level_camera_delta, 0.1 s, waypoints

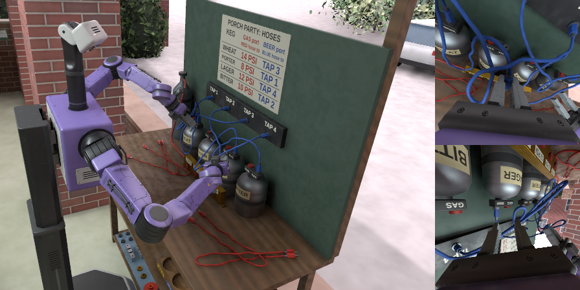R 74 744 1323, 21 15 97, -96 21 18, 31. L -68 676 1520, 62 75 22, 58 -26 -77, 16. Base. Camera 984, 4 45 89, 100 -8 0

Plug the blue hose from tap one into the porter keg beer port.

R475515494505484478500 L536476546527523477484 B500500500
